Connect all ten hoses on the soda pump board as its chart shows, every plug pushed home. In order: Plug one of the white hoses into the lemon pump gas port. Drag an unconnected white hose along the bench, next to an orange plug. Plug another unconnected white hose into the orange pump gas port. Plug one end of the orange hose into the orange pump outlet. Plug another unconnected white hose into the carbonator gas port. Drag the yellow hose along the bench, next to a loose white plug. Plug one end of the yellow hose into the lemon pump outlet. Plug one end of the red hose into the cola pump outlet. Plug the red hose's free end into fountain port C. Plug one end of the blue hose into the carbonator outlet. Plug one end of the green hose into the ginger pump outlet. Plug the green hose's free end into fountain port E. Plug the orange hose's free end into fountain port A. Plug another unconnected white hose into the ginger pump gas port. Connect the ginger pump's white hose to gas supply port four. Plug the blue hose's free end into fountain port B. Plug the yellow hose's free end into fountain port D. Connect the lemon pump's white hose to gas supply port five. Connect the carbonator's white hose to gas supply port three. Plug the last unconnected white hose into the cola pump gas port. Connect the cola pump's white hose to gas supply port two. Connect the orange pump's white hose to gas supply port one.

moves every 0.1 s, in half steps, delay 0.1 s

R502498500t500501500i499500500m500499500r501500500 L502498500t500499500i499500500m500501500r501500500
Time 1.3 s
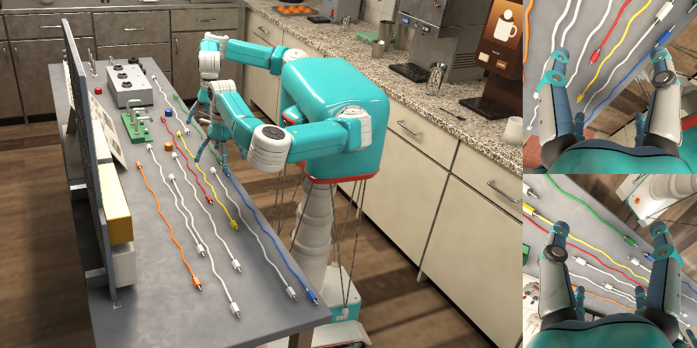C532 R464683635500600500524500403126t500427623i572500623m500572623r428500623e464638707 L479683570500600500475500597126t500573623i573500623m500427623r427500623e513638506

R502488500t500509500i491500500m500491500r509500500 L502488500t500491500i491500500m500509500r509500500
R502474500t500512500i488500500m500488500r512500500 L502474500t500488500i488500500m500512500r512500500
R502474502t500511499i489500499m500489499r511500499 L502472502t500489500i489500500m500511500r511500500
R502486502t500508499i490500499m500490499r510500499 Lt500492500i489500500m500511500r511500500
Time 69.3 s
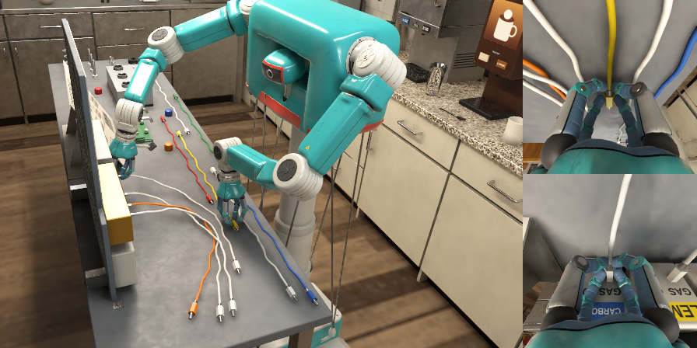C532 R400703569480597491465484408013t500489622i511500622m500515623r485500623e429619636 L490716537509597478537517591017t500511624i513500624m500481624r483500624e530650493

Lt500492496i488500494m500514494r515500494
Lt500492496i487500494m500515494r516500493
Lt500491496i486500493m500516493r517500492
R490496496t500522484m500464472r535500472 L500498494t500490495i485500492m500517492r518500491
R494496498t500514490i478500484m500474482r526500482 L502482492t500490494i484500491m500519491r519500490
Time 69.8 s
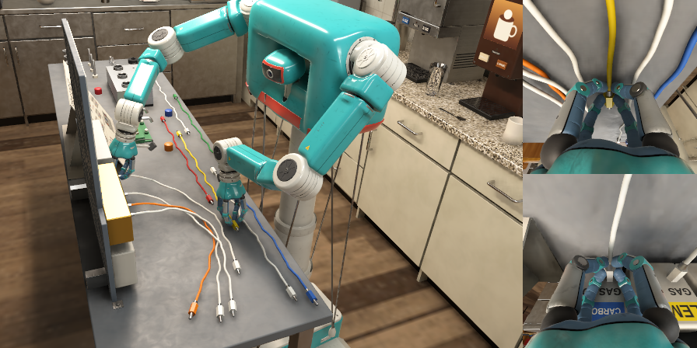C532 R400703569479597491465484408013t500489622i511500622m500515623r485500623e429619636 L490716537509597478537517591015t500511623i512500623m500482623r486500623e530650493

R500496500t500497498i499500496m500494495r506500495 L504464486t500489494i483500490m500520490r520500489
Rt500487501i513500501m500508500r492500500 L514462466t500488493i482500489m500521489r522500488
Rt500485502i515500502m500510500r490500500 L527468440i481500489m500522488r523500487
Ri514500502m500511501r489500501 L537482422t500487492i480500488m500523487r524500486
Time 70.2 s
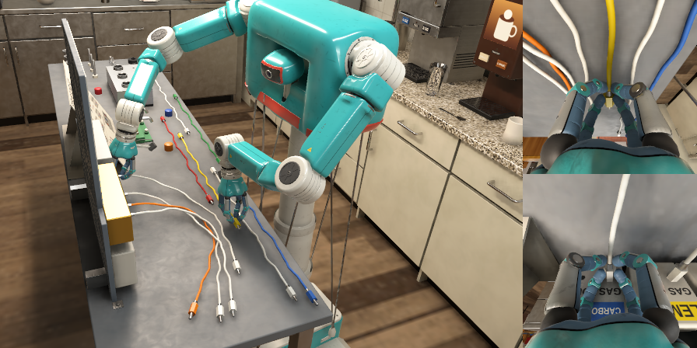C532 R400703569479597490465483408023t500482622i517500621m500518622r482500622e429619637 L492710531509597478537517591014t500510622i512500622m500482624r486500624e531649488

R502494502t500496501i506500501m500507501r491500501 L539494416t500486491i478500486m500525485r525500484e547480427
R508478506m500503500r493500501 L539498414t500485491m500526485r526500484
R516462510500502500500m500500501r495500501 L537496414t500485490i477500484m500527483r527500482
R534450518500506500500i499500500m500499500r499500500 L539498414t500484489i476500483m500528482r528500481
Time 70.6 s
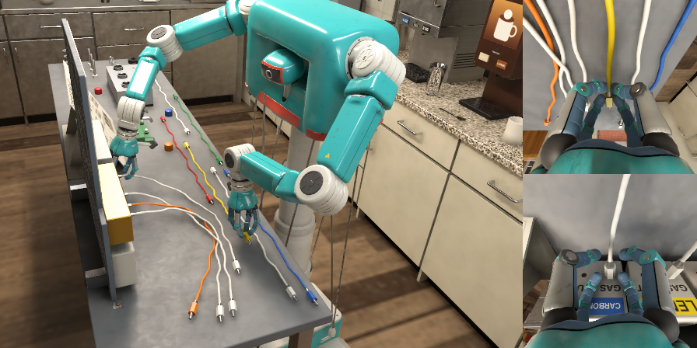C532 R401700570478597490465483408039t500474623i526500623m500526623r472500623e428618638 L500709512509597478537517591014t500510622i511500622m500483624r486500624e542645473

R546448527500514500500r502500500 L541498414i475500482m500529481r529500480
R550468535500524500500r503500500 L541496414t500484489r530500480e555462445
R548492539500532498500r503500500 L539500418i475500483
R544502539500536498500 L531512434
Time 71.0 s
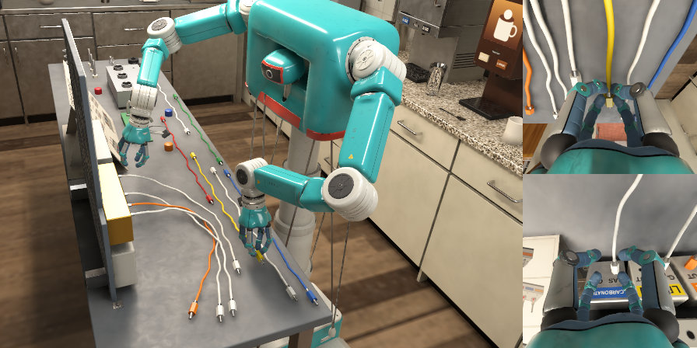C532 R410692576477597493453483413038t500475623i525500623m500526623r473500623e427614646 L509709493509597478537517591013t500509622i511500622m500483624r486500624e555638460

R540504538500538500500 L521524456
R540506538502538500500e506510518 L512528478
R540508538502538500500 L504526494t500484490i476500484r529500481
R540506536500538500500 L500516500t500492494i485500490m500520488r519500487
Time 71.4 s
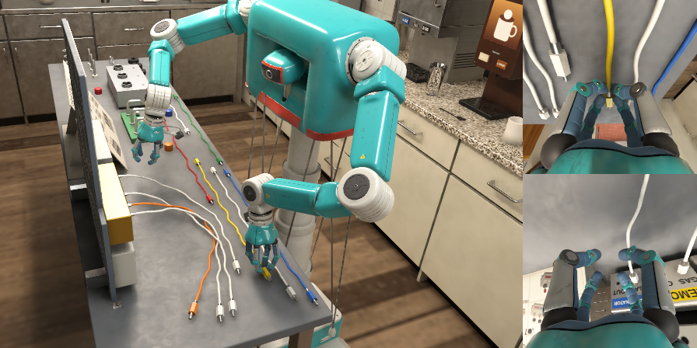C532 R419694584476597500431483430038t500475623i525500623m500526623r475500623e429617652 L513714485509597478537517591013t500509622i511500622m500483624r486500624e562635456

R542506535500536500500 Lt500506499i502500498m500504496r502500496
R542506537500536500500 Lt500515501i513500501m500493499r490500499
R540506538500538500500 Lt500516502i514500502m500491500r489500500
R540506538500538500500 Lt500512502i513500502m500491501r488500501
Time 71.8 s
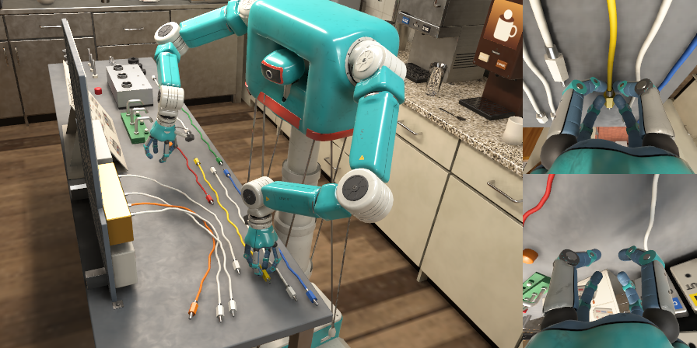C532 R428696592477597506414483452038t500475623i525500623m500526623r475500623e431621656 L512716485509597478537517591025t500519622i517500622m500480622r481500622e562636457

R540506538500536500500 L502496502t500504501i506500501m500496501r495500501
R540506538502536500500 L502490502i502500500
R540506538502538500500e514514518 L502480500t500501500r501500500
R542506535500538500500e514514520 L500468500t500499500m500501500
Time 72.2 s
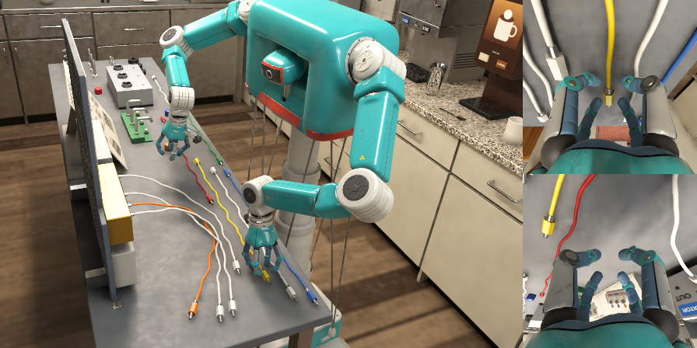C532 R437698600480597513404483478038t500475623i525500623m500526623r475500623e435625661 L512715485509597478537517591038t500526623i526500623m500474623r474500623e562636457

R540506538500538500500 L500460500
R540506538500536500500 L500454500
R540506538500536500500 L500452500
R540506536500536500500 L500470502
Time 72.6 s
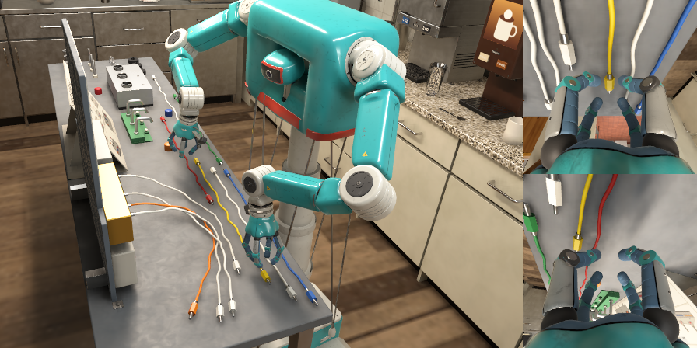C532 R446699608484597518402483505038t500475623i525500623m500526623r475500623e438628666 L512706485509597478537517591037t500525623i526500623m500475623r475500623e562633454

R538506536500536500500 L502490500
R532504530500530500500
R526502524502524500500
R518502516500516500500
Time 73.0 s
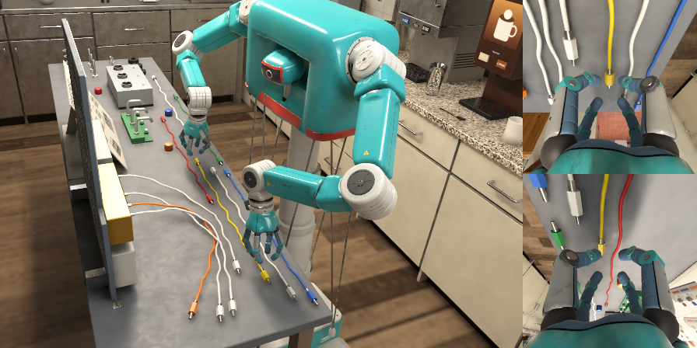C532 R453701615489597521406483529038t500475623i525500623m500526623r475500623e443631672 L512704485509597478537518591036t500525623i526500623m500475623r475500623e562631454

R512500510500510500500
hold
R502498502
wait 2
R502514502
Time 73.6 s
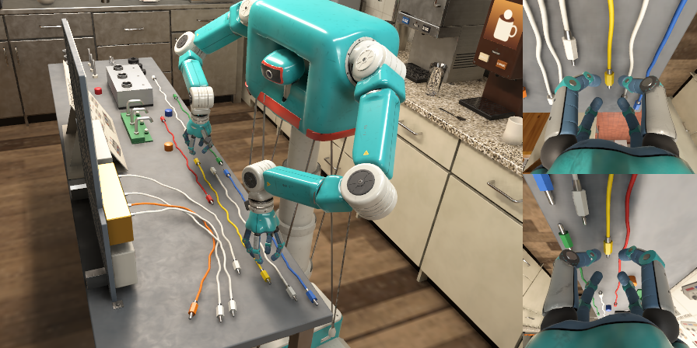C532 R455701617490597522408483535038t500475623i525500623m500526623r475500623e445632674 L512704485509597478537517591036t500525623i526500623m500475623r475500623e562632454

R504530502500502500500e504508496
R506542500
R504546500
R504542500
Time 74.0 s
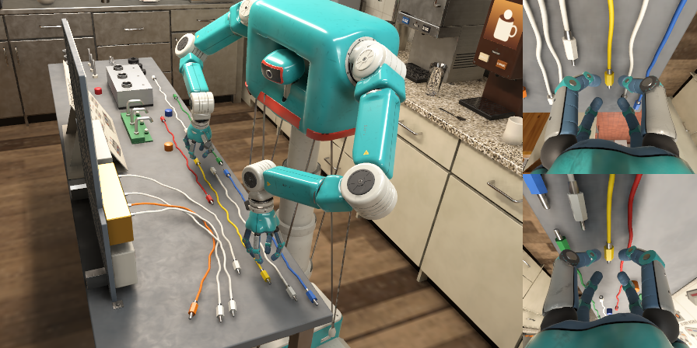C532 R456707617490597522408483536038t500475623i525500623m500526623r475500623e446634673 L512704485509597478537517591036t500525623i526500623m500475623r475500623e562631454

R502532500
R502526502
R502520502
R502510500
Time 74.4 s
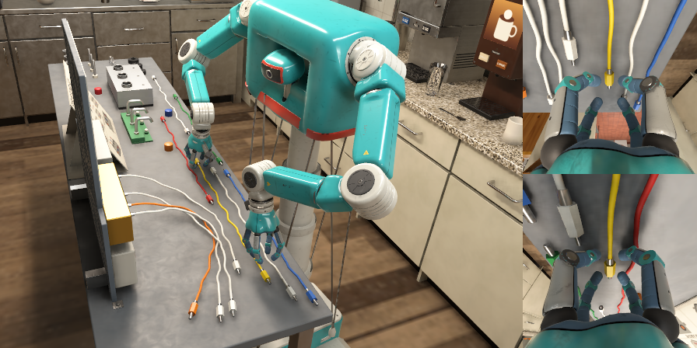C532 R456716618491597523408483536038t500475623i525500623m500526623r475500623e449638672 L512704485509597478537517591036t500525623i526500623m500475623r475500623e562631454

Rt500503501i497500501m500496500r504500500
R498506502500502500500i497500501m500495500r505500500
Rt500503501i497500501m500495500r505500500
Rt500503501i497500501m500495500r505500500
